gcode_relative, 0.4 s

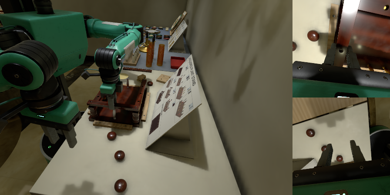R 567 -456 189, 0 0 -100, -99 -17 0, 43. L 539 -187 105, 0 1 -100, -26 96 1, 25. Base. Camera 844 -610 514, -27 76 -58, 93 37 5

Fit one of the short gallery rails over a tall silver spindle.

T2 G91 G1 X2.3 Y2.4 Z-0.4 A0.0 B0.0 C0.0 S0.0
